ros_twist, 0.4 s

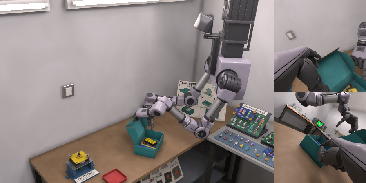R 493 -52 51, -2 40 -92, -5 92 40, 0, tips 32 78 95, 27 112 121, 5 40 64, -11 38 59, -27 36 54. L 546 142 229, 11 -35 -93, -86 43 -26, 86, tips 15 12 123, 26 -104 125, 5 -75 125, -13 -76 122, -34 -76 110. Base. Camera 476 1695 1119, 6 -91 -40, -100 -8 2

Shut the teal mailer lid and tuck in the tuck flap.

right_twist: {linear: {x: 0.000, y: 0.000, z: 0.000}, angular: {x: 0.00, y: 0.00, z: 0.00}}
right_gripper: {position: 0.000}
right_thumb: {thumb_x: 0.000, thumb_y: 0.000, thumb_z: 0.000}
right_index: {index_x: 0.000, index_y: 0.000, index_z: 0.000}
right_middle: {middle_x: 0.000, middle_y: 0.000, middle_z: 0.000}
right_ring: {ring_x: 0.000, ring_y: 0.000, ring_z: 0.000}
right_little: {little_x: 0.000, little_y: 0.000, little_z: 0.000}
left_twist: {linear: {x: 0.140, y: -0.046, z: -0.014}, angular: {x: 0.07, y: 0.12, z: -0.01}}
left_gripper: {position: 0.085}
left_thumb: {thumb_x: 0.000, thumb_y: 0.000, thumb_z: 0.000}
left_index: {index_x: 0.000, index_y: -0.005, index_z: -0.001}
left_middle: {middle_x: 0.000, middle_y: 0.000, middle_z: 0.000}
left_ring: {ring_x: -0.001, ring_y: 0.006, ring_z: 0.000}
left_little: {little_x: 0.000, little_y: 0.000, little_z: 0.000}
cmd_vel: {linear: {x: 0.000, y: 0.000}, angular: {z: 0.000}}
